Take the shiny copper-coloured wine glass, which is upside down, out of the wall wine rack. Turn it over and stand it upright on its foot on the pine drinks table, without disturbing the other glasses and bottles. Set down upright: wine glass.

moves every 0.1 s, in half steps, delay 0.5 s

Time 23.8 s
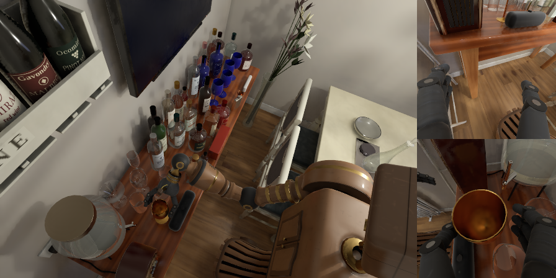C558 R477754311466568435411500546094t500443645i523555646m500555647r477555647e575736320 L523790228446551567576495564126t500576645i523426647m500426647r477426647e614718142

R525428534
R523436528
R519444524
R516456517
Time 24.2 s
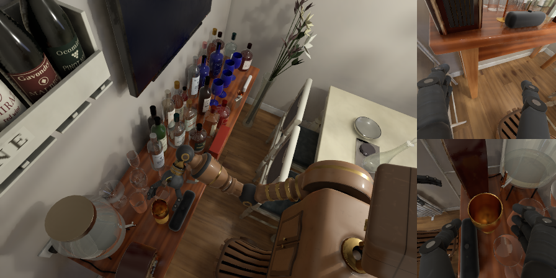C558 R482742316466568435411499546094t500443645i523555646m500555647r477555647e575736323 L523789228446551567576495564126t500576645i523426647m500426647r477426647e614718142

R511470513
R505486507
hold
hold
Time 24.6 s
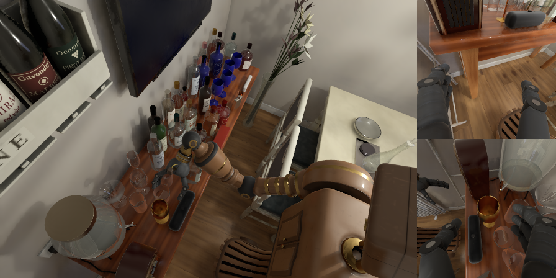C558 R487727323466568435411499546094t500443645i523555646m500555647r477555647e573734331 L523789228446551567576495564126t500576645i523426647m500426647r477426647e614718142

hold
hold
hold
hold
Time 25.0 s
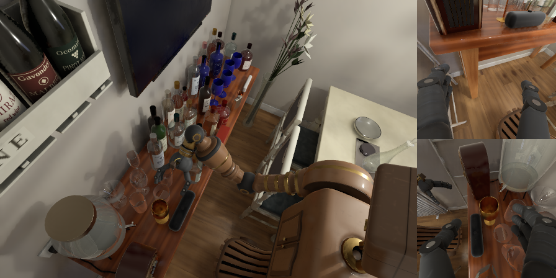C558 R489722325466568435411500546094t500443645i523555646m500555647r477555647e572732335 L523789228446551567576495564126t500576645i523426647m500426647r477426647e614718142

hold
hold
hold
hold
